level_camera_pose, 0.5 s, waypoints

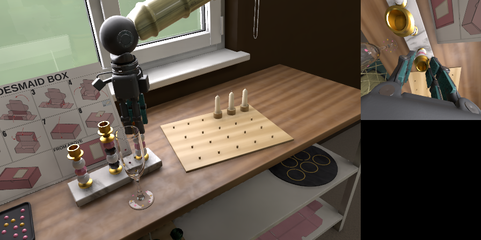R -150 376 636, 0 100 0, 7 0 100, 37. Camera 1286, -4 51 86, 100 8 0
R462594409500600500507500600037

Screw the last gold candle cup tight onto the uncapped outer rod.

R462594409500600500486500599011
